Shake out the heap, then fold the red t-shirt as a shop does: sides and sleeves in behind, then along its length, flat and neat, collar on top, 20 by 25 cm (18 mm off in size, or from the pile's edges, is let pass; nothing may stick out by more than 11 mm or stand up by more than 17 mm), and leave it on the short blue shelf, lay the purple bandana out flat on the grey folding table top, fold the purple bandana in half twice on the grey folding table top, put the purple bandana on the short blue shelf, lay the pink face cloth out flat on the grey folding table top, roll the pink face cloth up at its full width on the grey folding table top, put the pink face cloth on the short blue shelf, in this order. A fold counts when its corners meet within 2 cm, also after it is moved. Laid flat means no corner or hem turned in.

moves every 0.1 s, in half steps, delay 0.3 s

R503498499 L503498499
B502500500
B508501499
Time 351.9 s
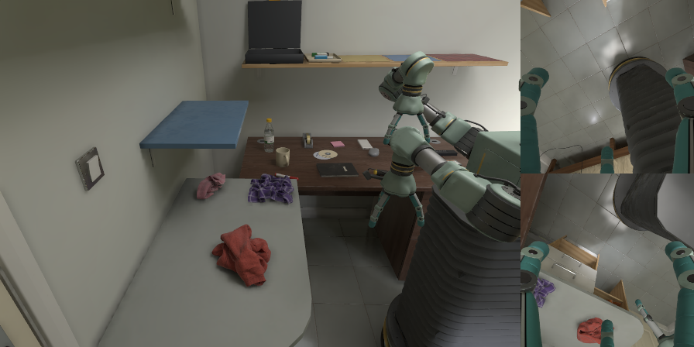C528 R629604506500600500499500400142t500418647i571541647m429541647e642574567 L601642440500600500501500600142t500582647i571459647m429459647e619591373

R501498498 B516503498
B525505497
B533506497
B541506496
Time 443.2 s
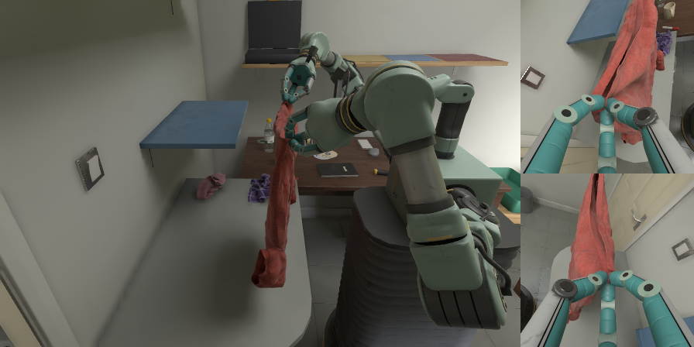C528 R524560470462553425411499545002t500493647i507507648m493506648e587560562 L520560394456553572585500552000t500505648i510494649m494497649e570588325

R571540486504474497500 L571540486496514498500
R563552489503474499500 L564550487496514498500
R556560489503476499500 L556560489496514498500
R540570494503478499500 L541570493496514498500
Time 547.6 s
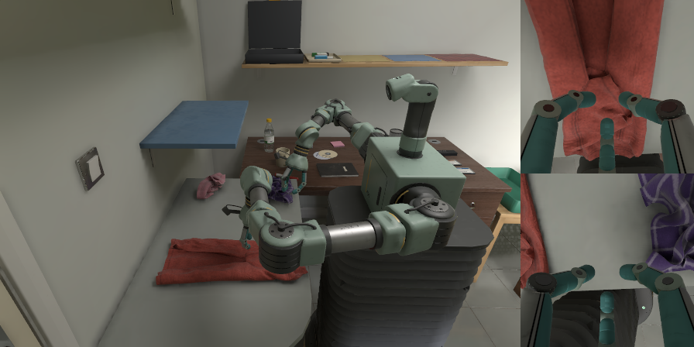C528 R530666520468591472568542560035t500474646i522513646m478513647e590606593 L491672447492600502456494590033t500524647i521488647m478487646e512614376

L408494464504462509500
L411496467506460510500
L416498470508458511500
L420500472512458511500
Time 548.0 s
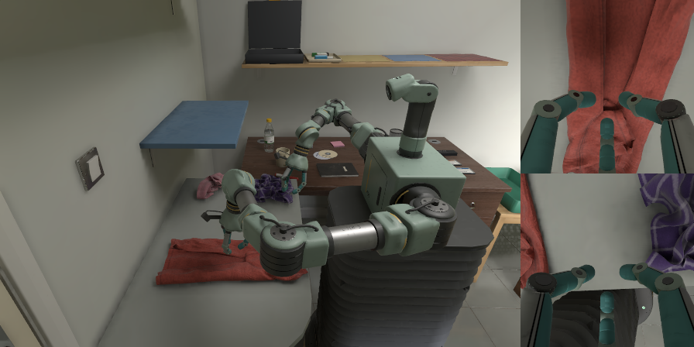C528 R530666520468591472568542560035t500474646i522513646m478513647e590606593 L475670440486599502439490579033t500524647i521488647m478487646e513613374

L423504474514456512500
L424508477516456513500
L424510477516456513500
L423512478516458513500e495534527
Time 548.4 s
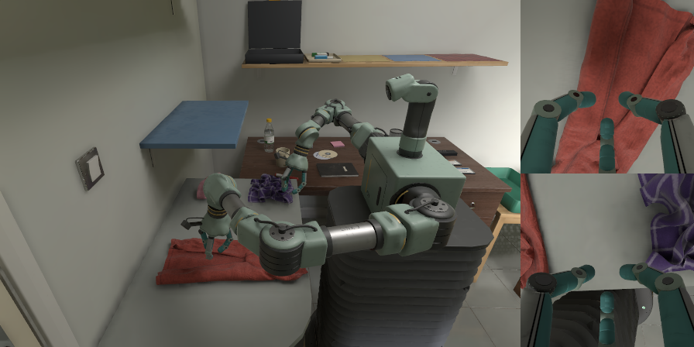C528 R530666520468591472568542560035t500474646i522513646m478513647e590606593 L460670435481598502423483562033t500524647i521488647m478487646e512614376

L422514480516458513500
L425516484516456513500
L425518482514456512500
L437514486512464511500
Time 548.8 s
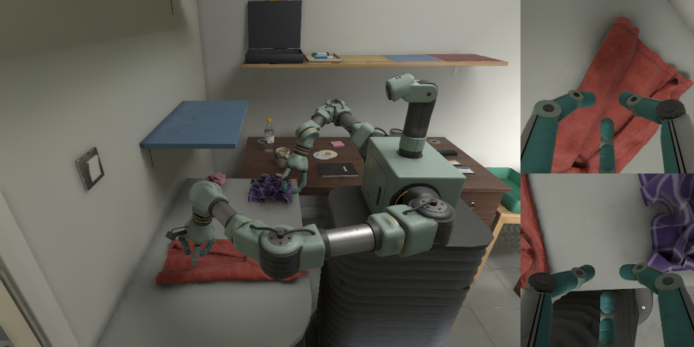C528 R530666520468591472568542560035t500474646i522513646m478513647e590606593 L446672431473596505412473538033t500524647i521488647m478487646e512619378

L451512489509472509500
L472506494506484506500
L489502496503492504500
hold
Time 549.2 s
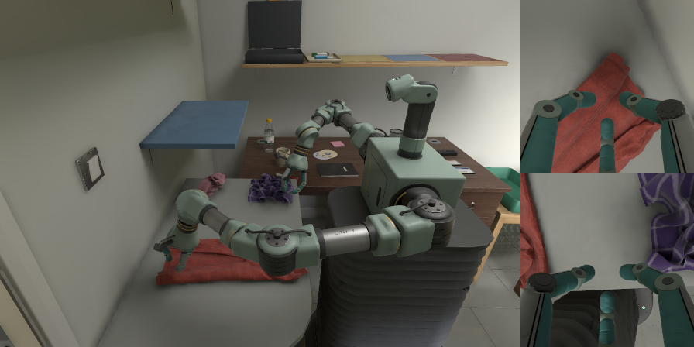C528 R530666520468591472568542560035t500474646i522513646m478513647e590607593 L433675429466594506407465513033t500524647i521488647m478487646e511623384

hold
hold
L497498501
L493502505
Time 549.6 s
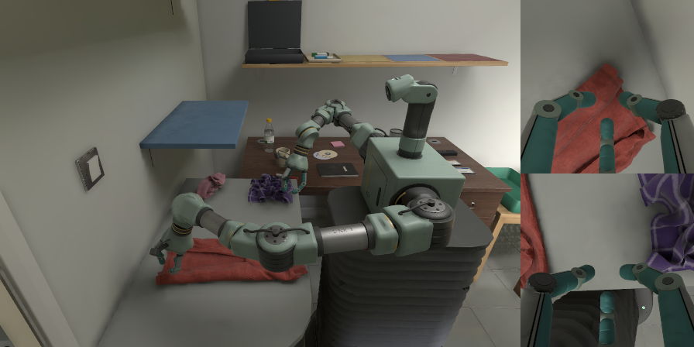C528 R530666520468591472568542560035t500474646i522513646m478513647e590607593 L429676429463593505407463505033t500524647i521488647m478487646e511624387

L486504513498500499500
L482510515
L481514517
L484518516497498501500
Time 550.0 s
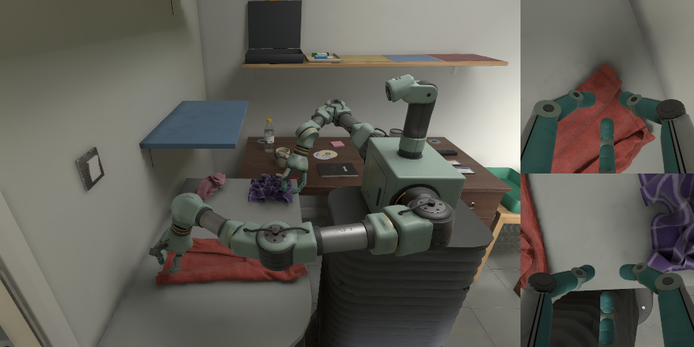C528 R530666520468591472568542560035t500474646i522513646m478513647e590607593 L428676429463593505407463505033t500524647i521488647m478487646e511624389

L489522512496498500500
L495526509
L500530504
L504532502
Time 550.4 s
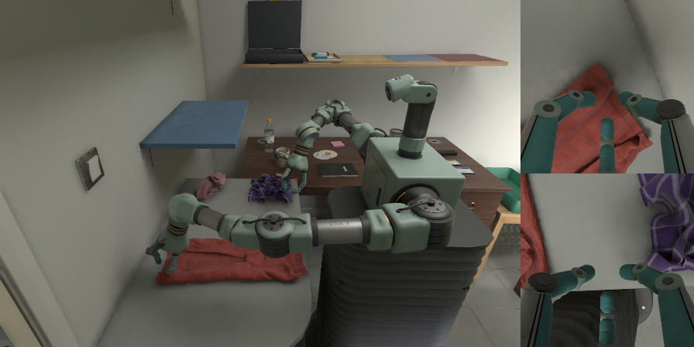C528 R530666520468591472568542560035t500474646i522513646m478513647e590607593 L424679432464593504407463506033t500524647i521488647m478487646e510624399

L504526500
L505520498
hold
hold
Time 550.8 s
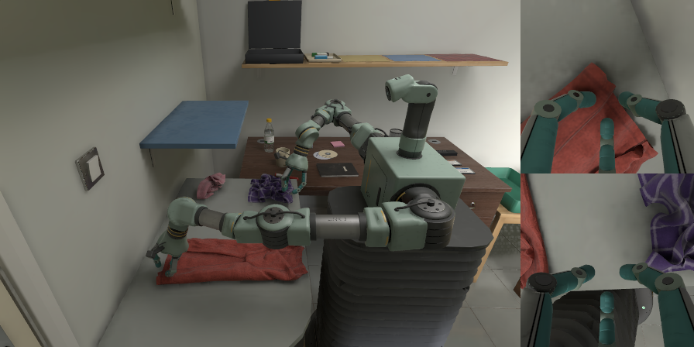C528 R530666520468591472568542560035t500474646i522513646m478513647e590606593 L423685433464593502407464506033t500524647i521488647m478487646e511625407

L506498497
hold
hold
Li501500500
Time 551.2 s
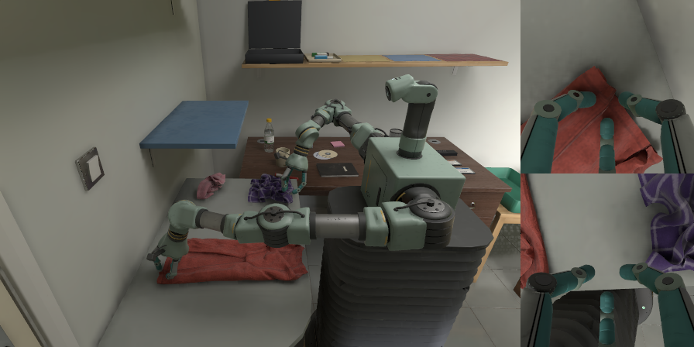C528 R530666520468591472568542560035t500474646i522513646m478513647e590606593 L423687434464593502407464506033t500524647i521488647m478487646e512626410

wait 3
L507496499t500496500i497502500m503502500
L509498500t500495500i496503500m504502500
L508498502t500495500i496503500m504502500
L508498502t500495500i495502500m504502500
L508498502t500495500i495502500m504503500
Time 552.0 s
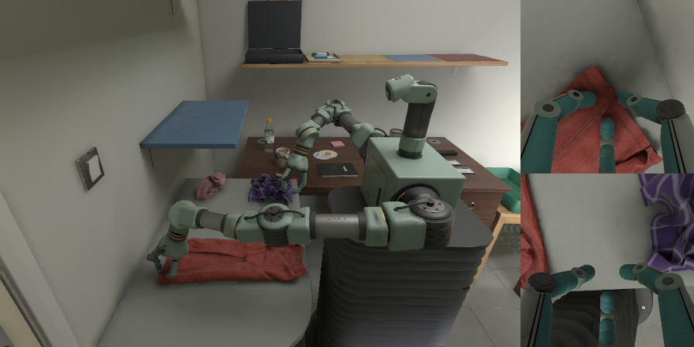C528 R530666520468591472568542560035t500474646i522513646m478513647e590606593 L423687434464593502407464506033t500524647i521488647m479487646e512626410

L510496503t500495500i495502500m504503500
L510496503t500495500i495503500m504503500
L511498501t500495500i495503500m504502500
L510498503t500495500i495503500m504502500
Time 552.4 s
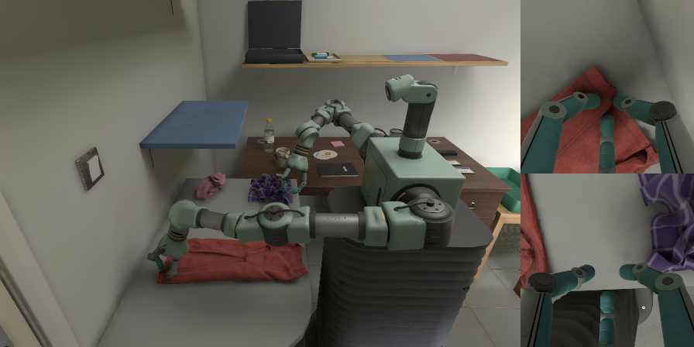C528 R530666520468591472568542560035t500474646i522513646m478513647e590606593 L423687434464593502407464506020t500517647i516491647m484490647e512626412

Lt500495500i495503500m505502500
Lt500495500i494503499m505503500
Lt500495500i494503499m505503500
Lt500494500i494504499m505503500
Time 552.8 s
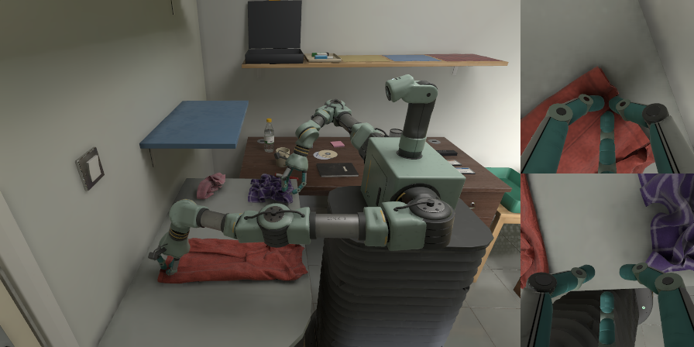C528 R530666520468591472568542560035t500474646i522513646m478513647e590606593 L424687435464593502407464506008t500510647i511494647m488493647e512627410

Lt500493499i493504498m506503499
Li496502498m507504499
Lt500496498i494503497m505503498
Lt500488493i482510489m516509489
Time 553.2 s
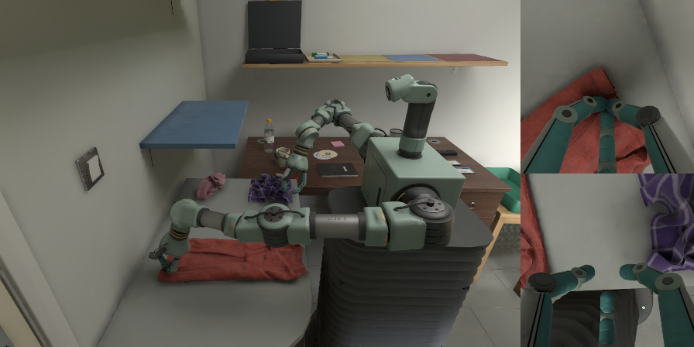C528 R530666520468591472568542560035t500474646i522513646m478513647e590606593 L424687436464593502407464506001t500506648i508495649m492495648e512627411

Lt500479487i472516479m527516479
Lt500473481i465520470m534519470
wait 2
Lt500475482
hold
L507492499
L509486500
L511480501500502500500
L510480503
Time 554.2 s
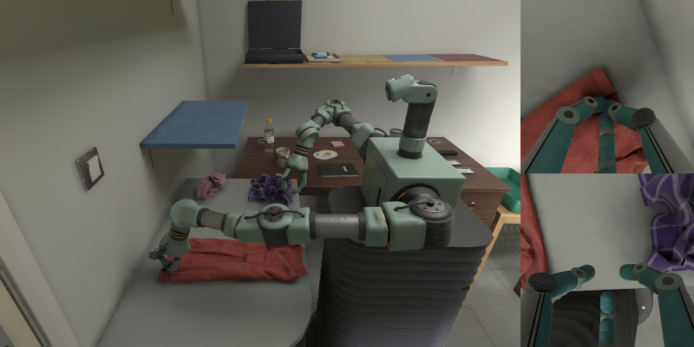C528 R530666520468591472568542560035t500474646i522513646m478513647e590606593 L424687436464593502407464506000t500502647i507495649m493495649e512627411

L511484506
L509490512
L510496515
L508500514
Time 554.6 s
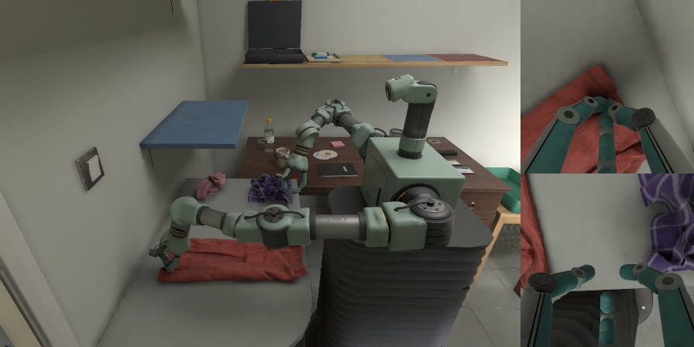C528 R530666520468591472568542560035t500474646i522513646m478513647e590606593 L424685436464593502407464506000t500502647i507495649m493495649e511626409

L507500508
hold
hold
L508496498
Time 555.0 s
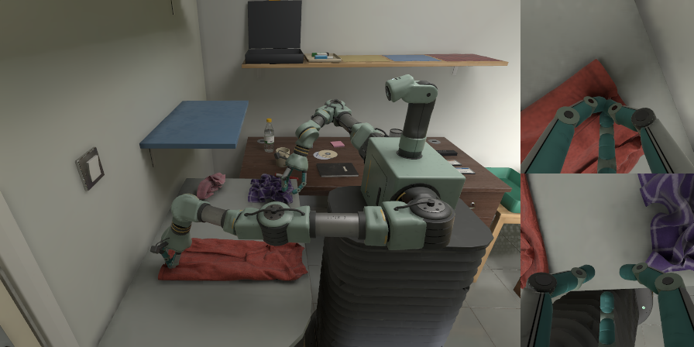C528 R530666520468591472568542560035t500474646i522513646m478513647e590607593 L425685439464593502407464506000t500502647i507495649m493495649e512625411

hold
hold
hold
hold
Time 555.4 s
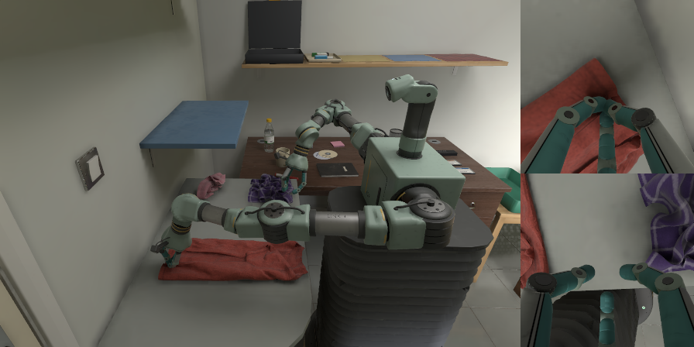C528 R530666520468591472568542560035t500474646i522513646m478513647e590606593 L425685440464593502407464507000t500502647i507495649m493495649e512625413

hold
L507500492
L505502487
L505504482
L505504482
L506504481
L504504480
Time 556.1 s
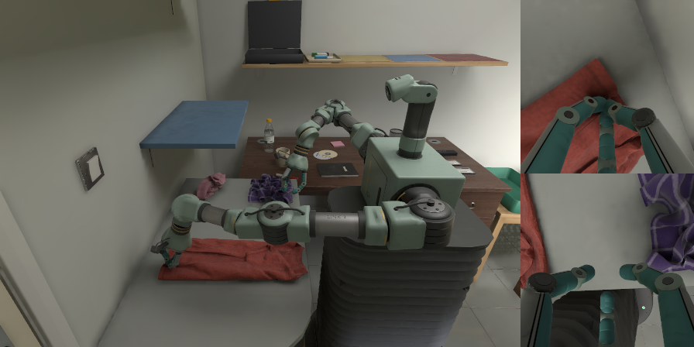C528 R530666520468591472568542560035t500474646i522513646m478513647e590606593 L425685439464593502407464506000t500502647i507495649m493495649e512626411

hold
hold
L506498497
hold
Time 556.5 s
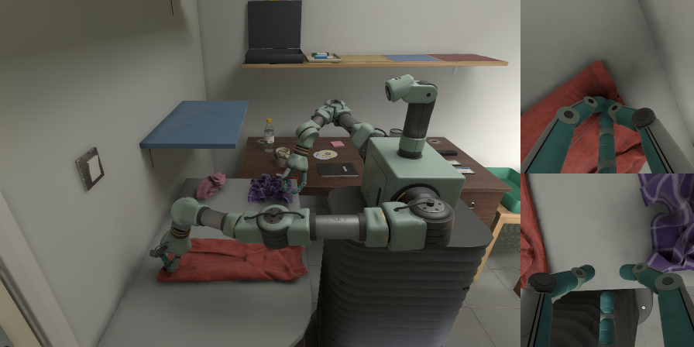C528 R530666520468591472568542560035t500474646i522513646m478513647e590606593 L424687436464593502407464506000t500502647i507495649m493495649e511627408

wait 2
Lt500476483i467520471m532519471
Lt500487489i476514480m522514481
Lt500508498i498502493m501501493
Lt500523501i515492498m486492498
Lt500521501i517489499m483489499
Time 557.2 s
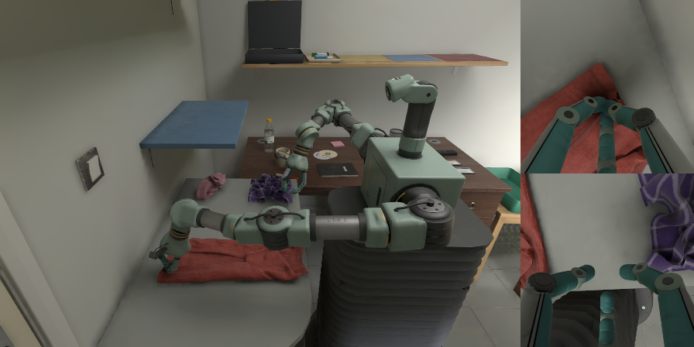C528 R530666520468591472568542560035t500474646i522513646m478513647e590607593 L424687436464593502407464506000t500502647i507495649m493495649e511627408

Lt500517501i516490502m484490502
Li507495501m493496501
Lt500503500
hold
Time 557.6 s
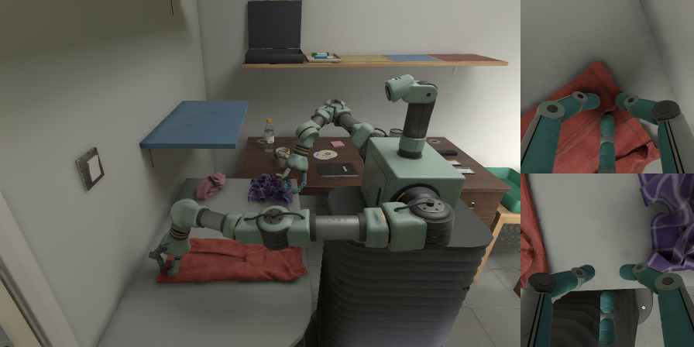C528 R530666520468591472568542560035t500474646i522513646m478513647e590606593 L424687436464593502407464506023t500520647i517491646m483490645e511627408

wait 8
L509486496
L509474496
L512458491
L514448487
L519446478
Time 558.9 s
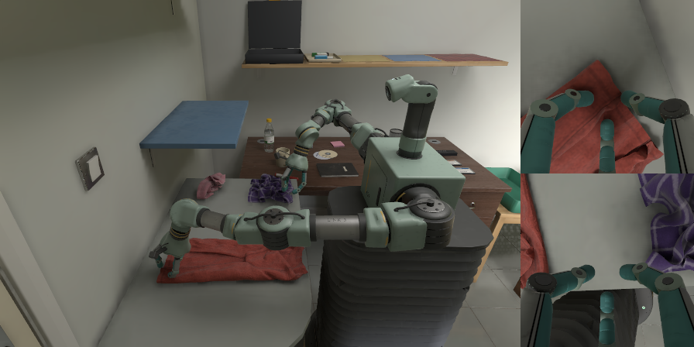C528 R530666520468591472568542560035t500474646i522513646m478513647e590606593 L424687436464593502407464506039t500527647i523486646m476486646e511627408

L522448469501500498500
L521454457
L520462451
L518472455
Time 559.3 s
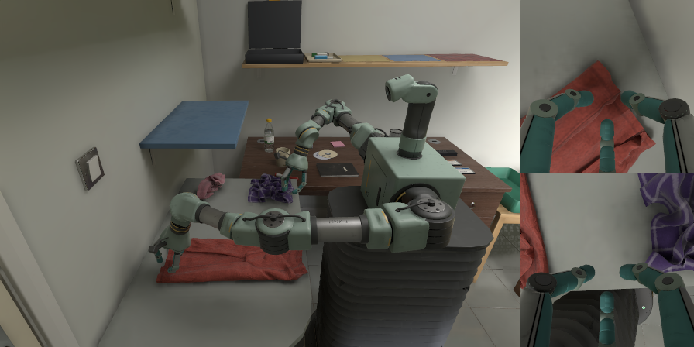C528 R530666520468591472568542560035t500474646i522513646m478513647e590606593 L425681435464593502407464506039t500527647i523486646m476486646e510624400

L515480465
L510488478
hold
hold
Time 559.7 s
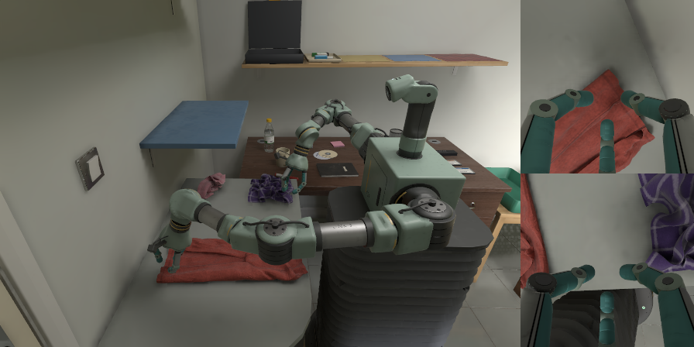C528 R530666520468591472568542560035t500474646i522513646m478513647e590607593 L429673427464593502407464506039t500527647i523486646m476486646e510621389

hold
R495498488499504497500t500504500i496498500m504498500e475482491 L523494495503500499500t500492500i493504500m507504500
R487498477497508494500 L549490490505500498500t500497499i497502499m503502499e509512446
R475500459493514487500t500504500i496498500m505497500 L584488484511502497500t500489496i487508494m513508494e520520404
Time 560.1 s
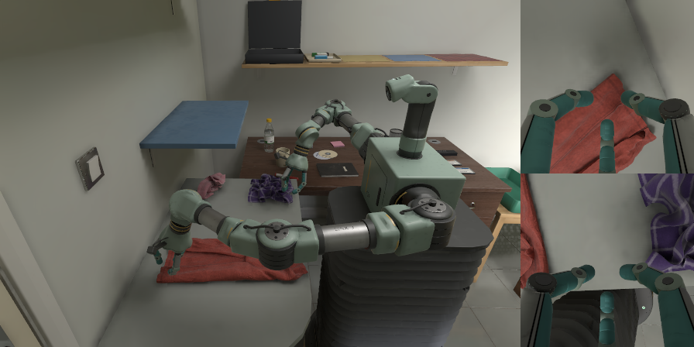C528 R530666520468591472568542560035t500474646i522513646m478513647e590607593 L429672425465593503407464506039t500527647i523486646m476486646e511620386

R468500446489518483500t500504500i496498500m505497500 L609488480516502495500t500496500i496503500m504502500e531528385
R466502438488522480500t500504500i496498500 L627488480520504493500t500498502i499501502m501500502
R466504436488524480500t500501500i499499499m502499499 L635490482521504491500t500500502i501500503m499499503
R473504437488524480500t500505498i493496497m507496496 L636492488521504491500t500496498i495503498m505503498
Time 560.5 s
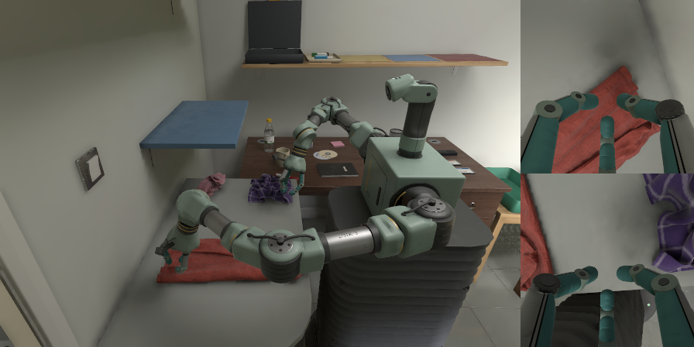C528 R527666516471591471573541555026t500479646i519511647m482510647e585603591 L438671423465594506406465506020t500519644i515491644m485491644e512622377

R476504435486524479500t500502500i498499500m501500500 L637494491519504490500t500487494i484509491m516510491
R483506431486524479500t500503499i495497498m505497498 L636496492519504490500t500498500i497502499m503502499
R491508425486526479500t500507497i491495495m509494495 L635498494519504490500t500496499i494503498m505503498
R496510411487530482500t500498501i502501501m498501501 L634502496518504487500t500506504i508495505m493495505
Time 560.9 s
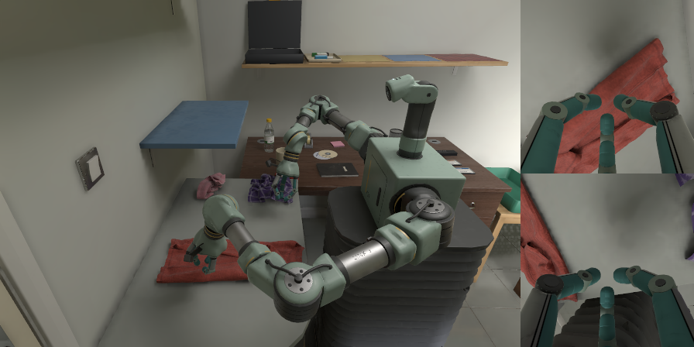C528 R522667505478592468584534542015t500483645i514508645m487507645e570600585 L460670421469594517405468504015t500516645i513493645m487492645e519626357

R500514400486532483500t500500501i500500501m500500501e416508441 L634506500519504485500t500505502
R503516390486534483500t500496503i506504504m493504504e410514428 L633510502519504483500m494496503
R507518387486534483500t500498501e411522424 L634516505519506483500
R509520387486534483500e414530419 L633518507519506483500
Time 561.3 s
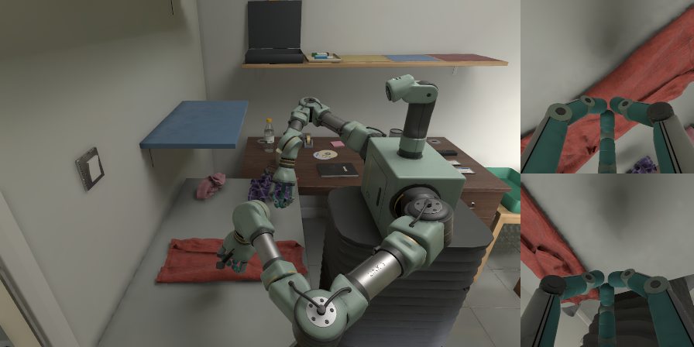C528 R520669492484592464593526525009t500486645i510506644m490505644e558600578 L482670420475593528404473502009t500514646i510494645m490494645e527630344

R510522389486534483500e421536416 L629520509519506483500
R513520405487530486500e436534429 L611518510515504485500
R511514426490524490500 L585514508511504488500
R508506456494514494500 L552508505507502492500
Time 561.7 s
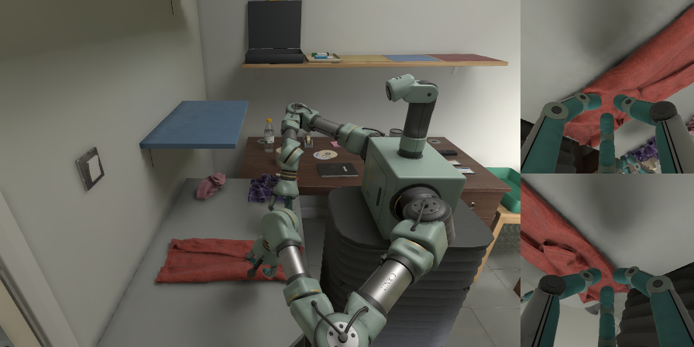C528 R520672476485591461598519508017t500483647i514508647m486508646e543602566 L502672421483591537402481503018t500517646i515492647m486492646e536636336

R506502481
hold
hold
hold
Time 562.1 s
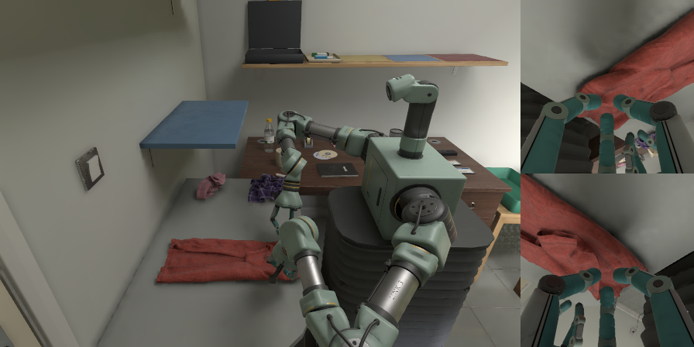C528 R522675461485589457599512491017t500483646i514509647m486508647e533607555 L518675422491589544401488503018t500517646i515492647m486491646e542641331

R502498501
hold
L503498504
L502498505
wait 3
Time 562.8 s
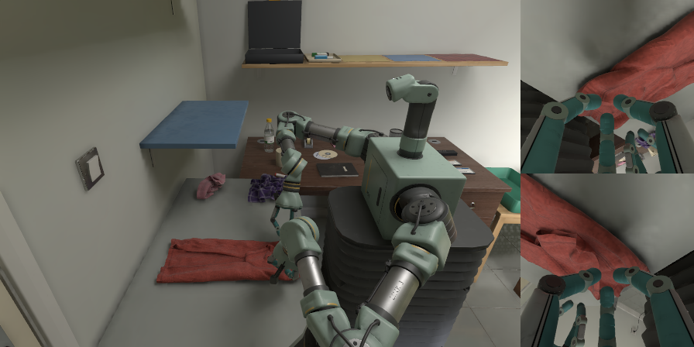C528 R522675461485589457599512491017t500483646i514509647m486508647e533608554 L518675422491589544401488503018t500517646i515492647m486491646e542641331

R501502494 L502500508
R500506488 L501504519
R500516479 L500514530
R500522475498502499500 L497524535
R501534478 L499534531
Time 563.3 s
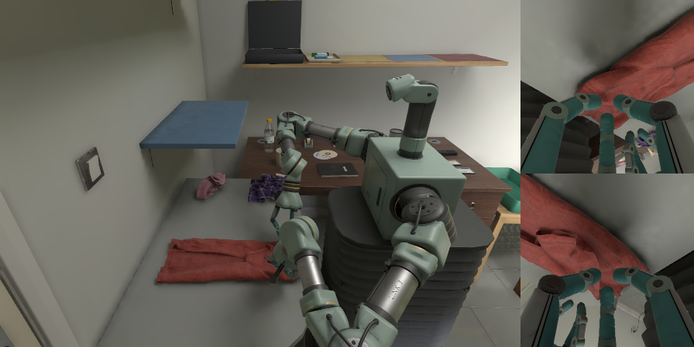C528 R522675461485589457599512491017t500483646i514509647m486508647e533608554 L518675423491589544401489503018t500517646i515492647m486491646e541641332

R501540482 L501540523
R500538491500500500500 L502538513
R502530496 L502530505
R503516499 L502518501
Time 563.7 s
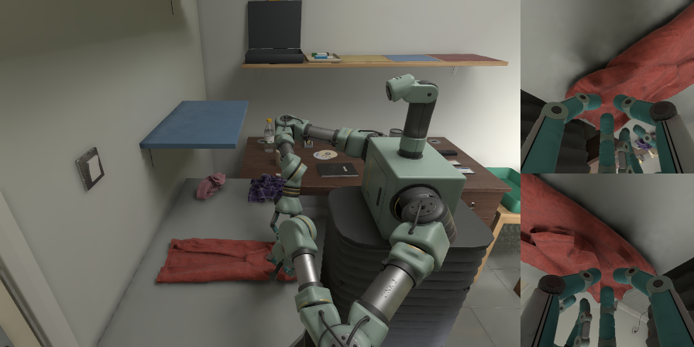C528 R521678457485589457599512491017t500483646i514509647m486508647e530611551 L518678427491589544401489504018t500517646i515492647m486491646e538645336

hold
hold
hold
hold
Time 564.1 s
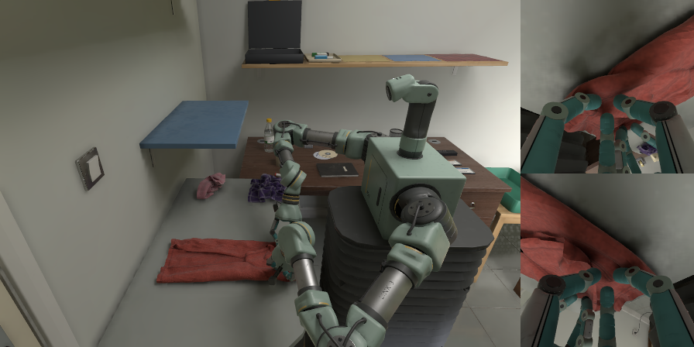C528 R521685456486589457599511491017t500483646i514509647m486508647e529616549 L518685429491589544401489504018t500517646i515492647m486491646e539648337

R502500501 L502498501
L502500501
L502502501
R502500501
L502502501
R502502501
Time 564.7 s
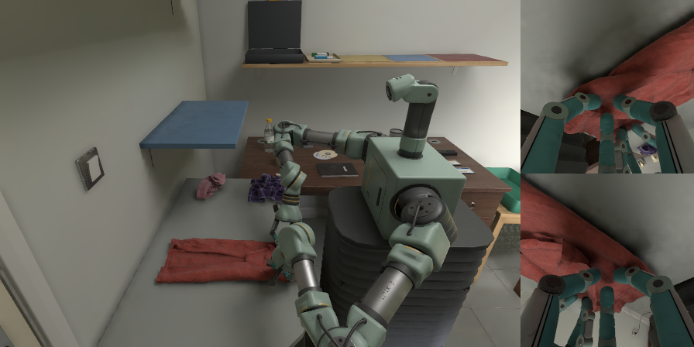C528 R521685456486589457599511491017t500483646i514509647m486508647e529616549 L518685429491589544401488503018t500517646i515492647m486491646e539648337

L502502501
R503502499 L502502501
L502502501
L502502501
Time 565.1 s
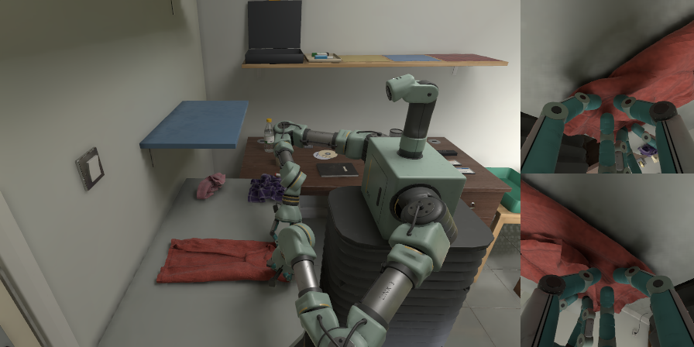C528 R521686456486589457599511491017t500483646i514509647m486508647e529617549 L518686429491589544401489504018t500517646i515492647m486491646e540649337

R502500501
hold
hold
hold
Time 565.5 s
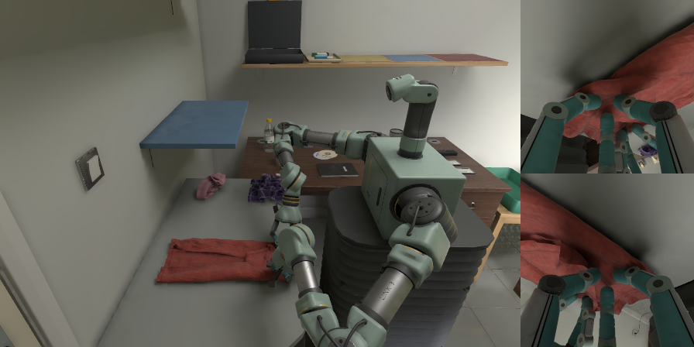C528 R521686455486589457599511491017t500483646i514509647m486508647e529617549 L518687429491589544401488504018t500517646i515492647m486491646e540649337

hold
R502500501
R502502501 L502500501
Li501500500
L502502501
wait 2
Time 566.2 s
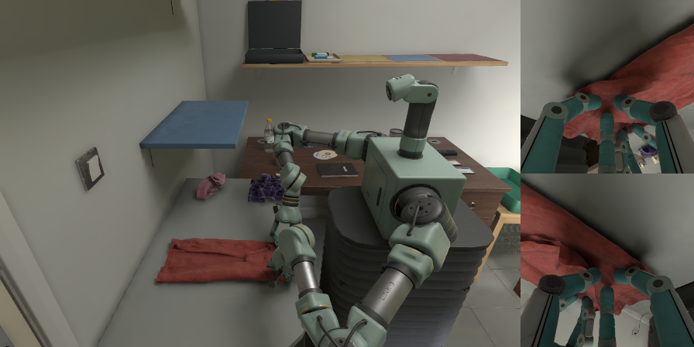C528 R521687456486589457599511491017t500483646i514509647m486508647e529617549 L518687429491589544401488504018t500517646i514492647m486491646e540649337

R503498504 L503500499
R503500506 L502500496
R503500511i501500500 L502500492i502499501
R503500511 L500498491
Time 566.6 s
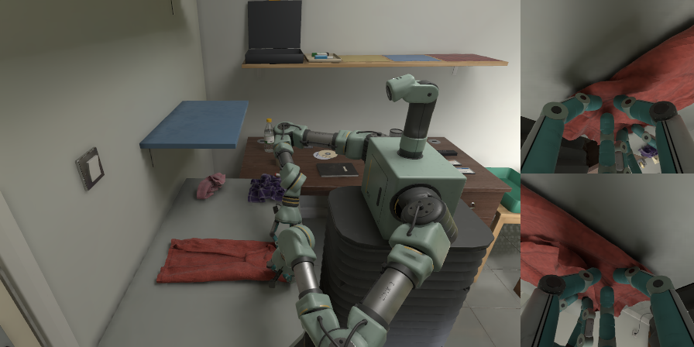C528 R521687456486589457599511491017t500483646i514509647m486508647e529618549 L518687429491589544401488504017t500517646i514492646m486491646e540650337

R503498511 L500498491
R503498511 L502500492i504498501
R503500511 L502500492i504498502
R502500513 L502500492i505498502
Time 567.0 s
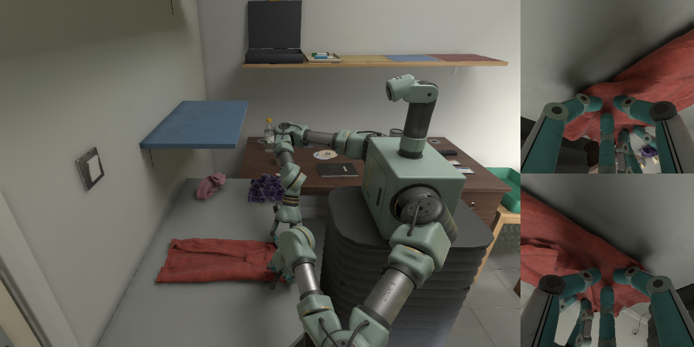C528 R521687457486589457599511491017t500483646i514508646m486508647e530618550 L518688428491589544401489504017t500517646i513492646m486491646e541649336

R503500511 L500500491
R503500511i502500501 L500500491
R503502511 L500500491i506499502
R503500511 L501500489i507499503
